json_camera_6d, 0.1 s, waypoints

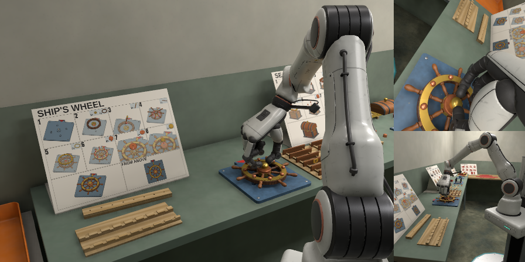R 211 110 1172, 9 90 42, -94 22 -28, 7, tips 21 44 156, 28 83 157, 9 63 99, -14 59 88, -31 58 79. Base. Camera 603, -1 -92 -38
{"arm": {"position": [0.211, 0.110, 1.172], "rotation": [0.343, 0.366, -0.865, -0.935, 0.218, -0.279], "gripper": 0.007, "thumb": [0.021, 0.044, 0.156], "index": [0.028, 0.083, 0.157], "middle": [0.009, 0.063, 0.099], "ring": [-0.014, 0.059, 0.088], "little": [-0.031, 0.058, 0.079]}, "base": [0.000, 0.000, 0.000]}

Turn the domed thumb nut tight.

{"arm": {"position": [0.212, 0.110, 1.171], "rotation": [0.333, 0.363, -0.870, -0.939, 0.212, -0.271], "gripper": 0.013, "thumb": [0.024, 0.040, 0.155], "index": [0.026, 0.089, 0.157], "middle": [0.009, 0.063, 0.097], "ring": [-0.014, 0.059, 0.087], "little": [-0.031, 0.058, 0.079]}, "base": [0.000, 0.000, 0.000]}
